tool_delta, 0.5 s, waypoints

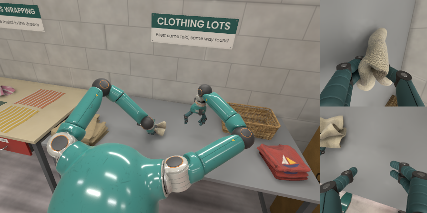R 227 654 906, -9 98 17, 99 7 12, 72, tips 0 -45 146, 12 44 147, -12 44 146. L -15 768 985, 12 69 72, 16 -73 67, 3, tips 0 10 146, 12 -10 147, -12 -10 146. Base. Camera 828, 2 52 85, 100 -4 0

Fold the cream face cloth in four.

R500500500500500500501t500500500i500500500m500500500 L502458483498496500497t500472484i500522489m500522489 B500500500
